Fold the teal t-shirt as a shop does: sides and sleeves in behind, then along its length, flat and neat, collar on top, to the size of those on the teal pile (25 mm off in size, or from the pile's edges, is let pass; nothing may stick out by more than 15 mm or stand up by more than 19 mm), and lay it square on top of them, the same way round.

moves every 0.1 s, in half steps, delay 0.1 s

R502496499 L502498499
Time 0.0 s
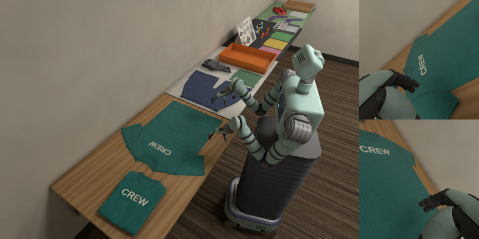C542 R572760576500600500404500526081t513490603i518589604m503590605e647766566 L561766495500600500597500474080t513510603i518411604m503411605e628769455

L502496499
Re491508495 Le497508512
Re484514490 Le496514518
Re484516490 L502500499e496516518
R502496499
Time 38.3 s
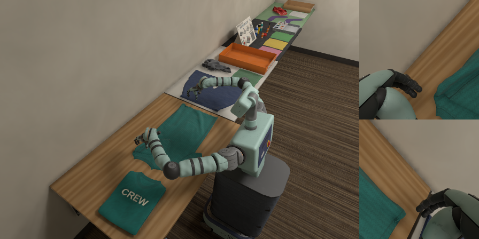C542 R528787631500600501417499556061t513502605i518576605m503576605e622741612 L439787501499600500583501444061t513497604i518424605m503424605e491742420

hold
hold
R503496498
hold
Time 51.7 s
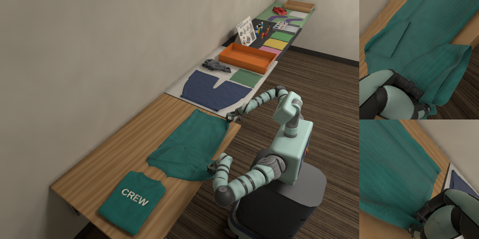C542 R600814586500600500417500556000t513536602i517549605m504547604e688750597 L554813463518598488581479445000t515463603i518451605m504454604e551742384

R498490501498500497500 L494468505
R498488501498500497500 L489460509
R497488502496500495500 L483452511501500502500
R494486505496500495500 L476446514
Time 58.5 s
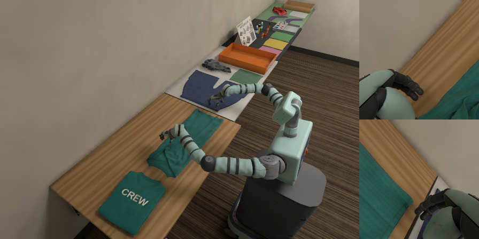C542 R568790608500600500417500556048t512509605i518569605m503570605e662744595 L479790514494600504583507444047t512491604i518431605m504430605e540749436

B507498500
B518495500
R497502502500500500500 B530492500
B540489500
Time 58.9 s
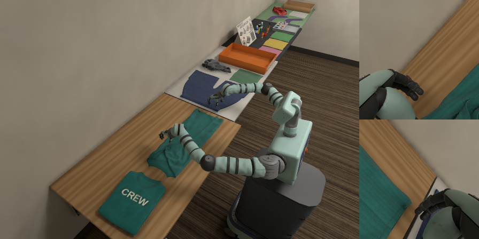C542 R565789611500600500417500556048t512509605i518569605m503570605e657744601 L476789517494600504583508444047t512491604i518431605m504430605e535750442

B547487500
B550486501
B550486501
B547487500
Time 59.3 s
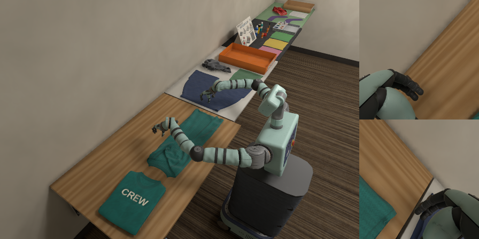C542 R550791628500600500417500556048t512509605i518569605m503570605e643744618 L461790535494600504583507444047t512491604i518431605m504430605e521750459

B539489500
B530492500
B518495500
hold
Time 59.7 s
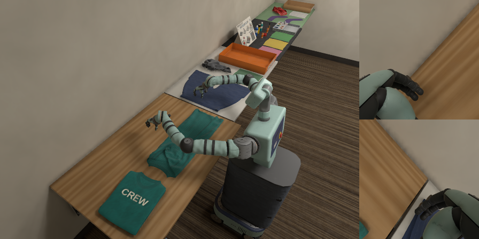C542 R539791641500600500417500556048t512509605i518569605m503570605e634743629 L450790548494600504583507444047t512491604i518431605m504430605e512749469

hold
hold
hold
L497504502
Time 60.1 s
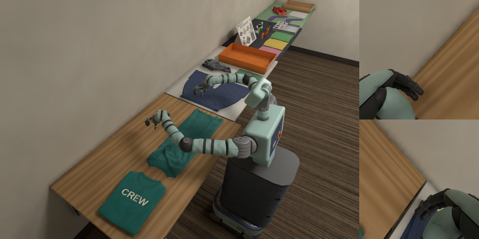C542 R540789640500600500417500556048t512509605i518569605m503570605e634744629 L451789547494600504583508444047t512491604i518431605m504430605e512749469

hold
hold
hold
hold
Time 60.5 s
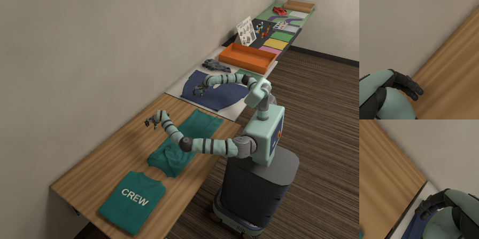C542 R539790641500600500417500556048t512509605i518569605m503570605e634744629 L450790548494600504583507444047t512491604i518431605m504430605e512749469

hold
R500500497500496500500 L512500503500504500500
R500500497500494500500 L523500507500506500500
R503500495500492500500 L533500509500508500500
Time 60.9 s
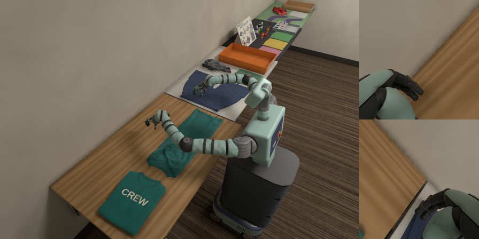C542 R539790641500600500416500554048t512509605i518569605m503570605e634744629 L452790548494600504582507443047t512491604i518431605m504430605e512750468

R504500492500488500500 L543500512500512500500
R504502492500484500500 L554502516499516498500
R504504492500480500500 L563504521499520498500
R503506490500478500500 L572504527499524498500
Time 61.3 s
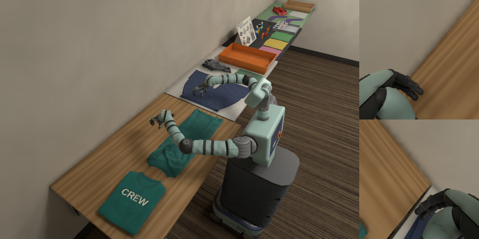C542 R540791640500600500411500545048t512509605i518569605m503570605e635745629 L462791552495600504575507435047t512491604i518431605m504430605e512751466

R503506488500476500500t500501500 L581506528499526498500
R503506488500474500500 L585506530499526498500
R503506488500474500500 L588506530500526500500
R503506488498474501500 L588506530499526498500
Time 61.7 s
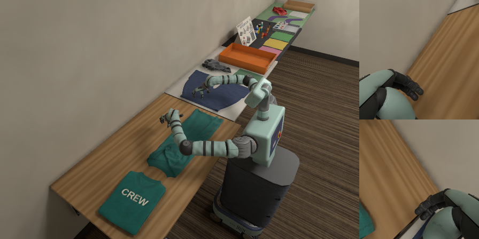C542 R540793637500600500403500525047t512510605i518569605m503570605e636747629 L482793559495600504559506420047t512491604i518431605m504430605e512753465

R503506488498474501500m500499500 L585506530499526498500t501500500i500501500m500501500
R503506488500472500500 L586506531499528498500
R503506488500472500500 L586508531499528498500
R503508488500474500500 L586508531499526498500e505504529
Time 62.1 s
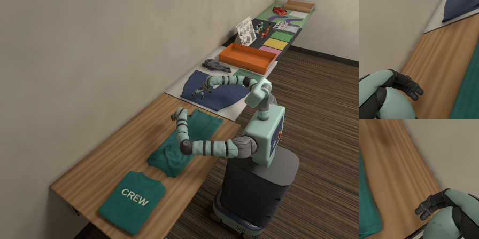C542 R540795635500600500400500507047t512510605i518569605m503569605e637750629 L498795566496600504544505410047t513491604i518431605m504431605e512755469

R503506488501474502500i500499500 L585506530499526498500t500499500
R503506488500474500500 L586506528499526498500
R504506486500474500500 L586506528499526498500
R502506486500474500500 L585506530499528498500
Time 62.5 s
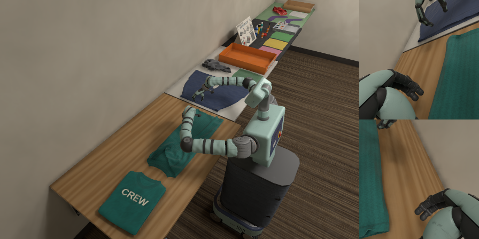C542 R540798633500600500401500487046t512510605i518569605m503569605e636753629 L517798573498600503525503403046t513490604i518431605m504431605e514756476

R503506488500474500500t500501500i500499500 L586506531500528500500
R503506488500474500500 L586506531500526500500
R502506486500474500500 L585506530499526498500
R502506486500474500500 L585506530499526498500
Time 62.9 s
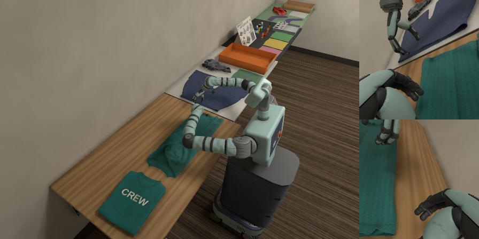C542 R541800630500600500406500467046t512510605i518568605m503569605e634756628 L536800580498600502505502400046t513490604i518431605m504431605e517758486

R503506485500474500500 L586508528499526498500t500499500
R503506488500474500500 L586508528499528498500i500501500m500501500
R503506488500474500500 L585506530500528500500
R503506488500474500500 L584506528500526500500
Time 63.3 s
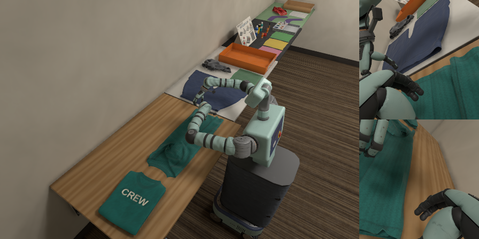C542 R541802628500600500414500449045t512510605i518568605m503569605e631759627 L555802587499600501484501401045t513490604i518432605m504432605e523760497

R503506488502474499500 L582506527499524498500
R502504486502478499500m500499500 L575504524499522498500
R503504488500480500500 L566502522500520500500
R503502490500484500500 L555502518502518499500
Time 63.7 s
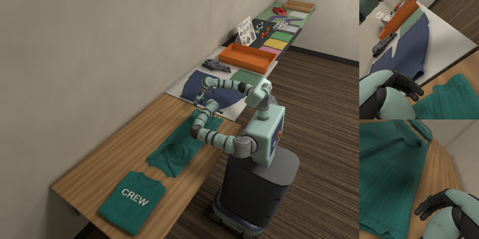C542 R541804626500600500426500432045t512510605i518568605m503568605e627760625 L574804594499600500464500407044t513489604i518432605m504432605e531761508

R501500492500486500500 L544502514502514499500
R501500492500488500500 L533500509500510500500
R501500492500492500500 L525500506500508500500
L514498502
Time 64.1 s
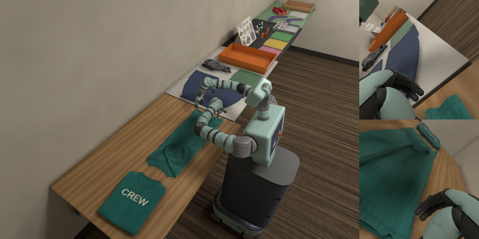C542 R541805625500600500432500426045t512510605i518568605m503568605e625761624 L581805597500600500457500410044t513489604i518432605m504432605e536762512

hold
hold
hold
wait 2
R500496497 L498498497
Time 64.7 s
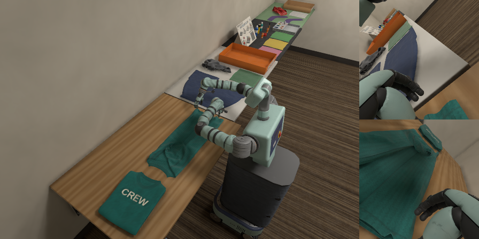C542 R541805625500600500433500426045t512510605i518568605m503568605e625761624 L583805598500600500456500410044t513489604i518432605m504432605e536762513

hold
hold
hold
R502504496 L500504497
R503512498 L502514499
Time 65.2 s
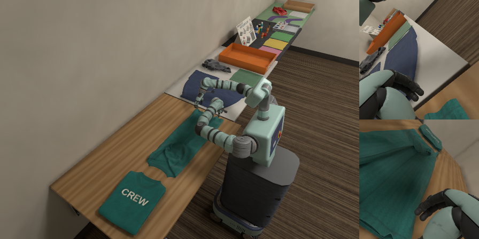C542 R541805625500600500433500426045t512510605i518568605m503568605e625761624 L582805598500600500456500410044t513489604i518432605m504432605e536763512

R503522498 L503522500
R503528498 L503528500
R504530499 L503530500
R504528499 L503530500
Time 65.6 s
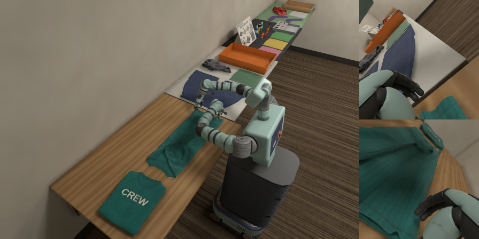C542 R542811625500600500433500426045t512510605i518568605m503568605e625765623 L582811598500600500456500410044t513489604i518432605m504432605e538767513

R504528499 L503530500
R504528499e492510493 L503528500
R503524498 L503522500
R502516499 L503516500
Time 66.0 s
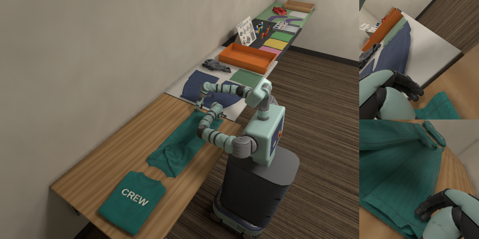C542 R542818625500600500433500426045t512510605i518568605m503568605e625767622 L583818599500600500456500410044t513489604i518432605m504432605e540770513

L502508499
R503504498 L500504497
hold
R503504500
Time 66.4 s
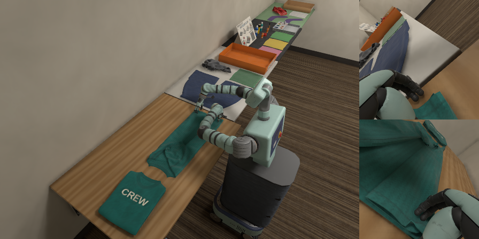C542 R542819625499600499433499426044t512510605i517567605m503567605e625768622 L583819599500600500456500410045t512490604i518432605m504432605e541771513

Rt500503500i500498500m500498501 Lt501497500i500503500m500503500
R500504497t500504500m500499501 L499502496t501496500i500502500m500501500
R499502496t501509499i500494499m500497500 L498502494t501490499i500506499m500503499
R499502496t500504500i500496500m500496500 L498502494t500495500i500503500m500504500
Rt500504499i500497500m500498500 L498502494i500502500m500502500
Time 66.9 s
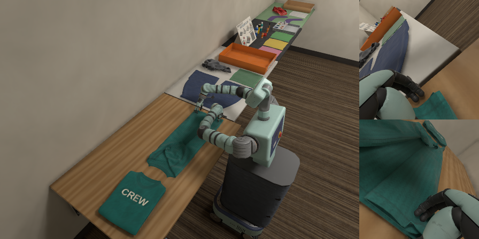C542 R542819625499600499433499426036t513516604i517564605m503565604e624768622 L583819599500600500456499410039t512487604i518436605m504435605e540771513

R500502497t499500500i500499500m500499501 L498502494t501490499i500506499m500504499
R499502496t500503500i500496500m500496501 L498502494t500496500i500504500m500504500
R499502496i500496500 L498502494i500504500m500504500
R499502496t500503501m500496501 L498502494t500497501i500503501m500504501
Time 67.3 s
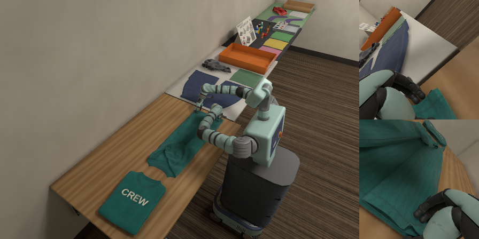C542 R541819624499600499433499426030t513518604i517561605m503561605e624768622 L582819598500600500456500410030t512483604i518441605m504439605e539771512

R499502496t500503500i500496500m500496500 L498502494i500504500m500504500
R499504496t500504500i500496500m500496500 L498502494t500497501i500505500m500505500
R498504497t500505500i500496501m500496501 L497502492t500496500m500505500
R498502497i500496500m500496501 L497504492t500496500i500505500m500505500
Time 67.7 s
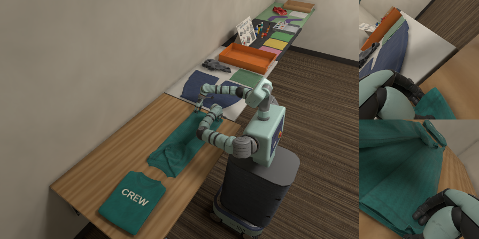C542 R541819623499600499433499426023t513521605i517557605m503557605e623768621 L582819597500600500456500410022t512479604i518445605m504444605e539771511

R499502496t500505500i500495500m500496501 L498504494t501496500m500505500
R499504496t500505500i500494500m500495500 L498502494t501496500i500506500m500505500
R499504496t500505500m500495500 L498502494t501496500m500504500
R499504496t500505500i500494500m500495500 L498504494t501496500i500505500m500506500
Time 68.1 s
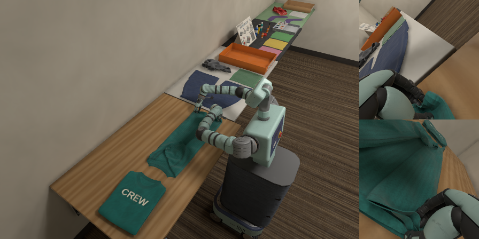C542 R540819622499600499433499426013t513526605i517552606m503552605e623768621 L582819596500600500456500410012t512475604i518450606m504449606e538771510

R498504497t500506499i500494499m500495500 L498504494i500506500m500506500
R498504497t500507499i500493499m500495500 L498502494t501496500i500507499m500506499
Rt500507499i500494499m500495500 Lt501496500i500507498m500506499
Rt500502499i500495500m500495500 Li500506498m500506499
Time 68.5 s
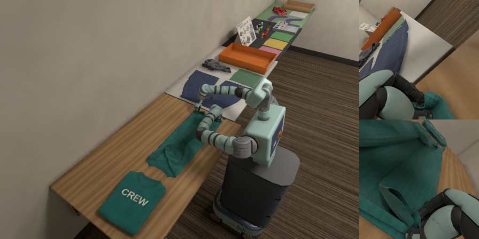C542 R539819621499600499433499426007t513528605i517547606m503547605e622768621 L581819595500600500456500410003t512471604i518456606m504455606e537771509

R503504500i500499499m500497500 Lt500501501m500506500
Rt501513496i500493497m501497498 Lt501501500
Rt502521493i499489495m501496497
Rt502526491i499485494m501494497 L499504496i500504499
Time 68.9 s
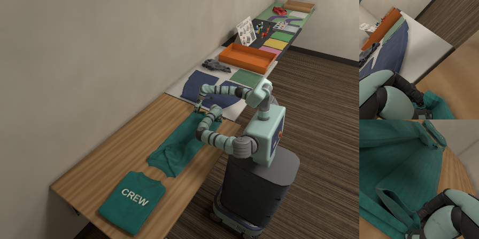C542 R539819621500600499433499426003t513530605i518545605m503545605e622768621 L581819595500600500456500410001t512472605i518458605m503459607e537771510

L499504496
Rt502522491 Lt501494499i499502499m500504498
Lt502486496i498507497m501507496
Rt501523490 Lt502479493i498512495m501509495
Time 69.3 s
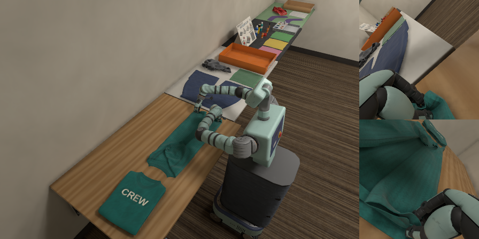C542 R539819622500600500433499426001t514531605i521543605m504545605e622768621 L581819595500600500456500410001t512472604i518458605m503460607e537771509

Lt503478492i499513494m501510495
hold
Li500513494m500510494
hold
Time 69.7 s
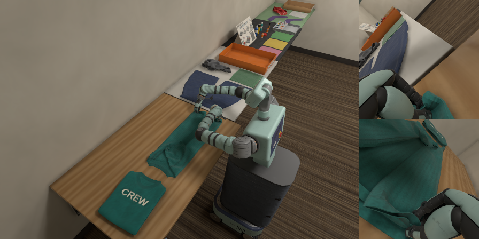C542 R539819622500600500433499426001t514531605i521543605m504545605e622768621 L581819595500600500456500410000t512472605i515459605m503460607e537771509

Rm500493497 Lt503477491
R502502499t502530485i495483491m500491495 L500502497t504471486i498518490m500513492
R502498499t503531484 L500498497t504470485
R502496499i496482490 L500496497
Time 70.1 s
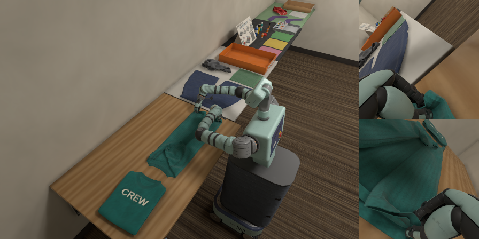C542 R539819622500600500433500426000t513532605i518544605m504545604e622768621 L581819595500600500456500410000t512471604i518459605m503459607e537771509

R502494499i498481490m500491496 L499494498
R500490497t504530484 L499490496
R499484496 L499484496
R501478494 L499480496i498519490
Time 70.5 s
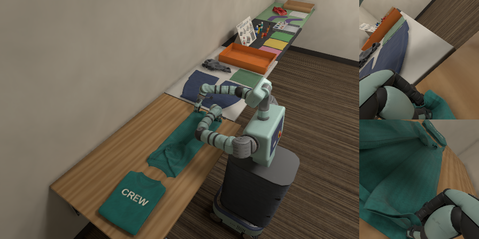C542 R539818622500600500433500426000t513532605i518544605m504545605e622767621 L581818595500600500456500410000t512471604i517459605m503459607e536770509

R501476494 L499476493
R499478493m500490495 L499478493
R499480493 L499482493t504470486
L499488496
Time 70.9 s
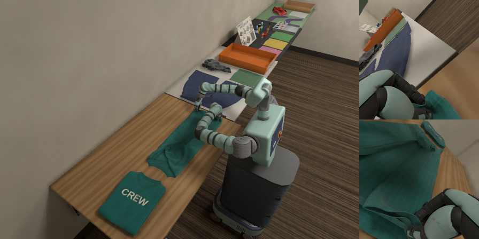C542 R539813621500600500433500426000t513532605i518544605m505545605e623765622 L580814594500600500456500410000t512471604i517459605m503459607e535768509

R499494496
L500496497
hold
hold
hold
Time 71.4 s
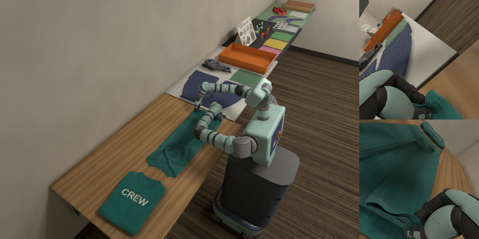C542 R538813621500600500433500426000t513532605i518544605m505545605e622765622 L580813594500600500456500410000t512471604i518459605m503459607e535767509

hold
R501488494 L498490494
R498478491 L497480492
R496468488 L496468488
R493460485 L492460483
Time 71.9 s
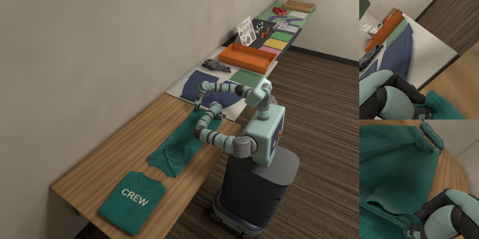C542 R538809620500600500433500426000t513532605i518544605m505545605e622763622 L580809593500600500456500410000t512471604i518459605m503459607e533765508

R489454480 L489454480
R488450479 L490450477
R487450477 L487450477
R486450476 L486452476
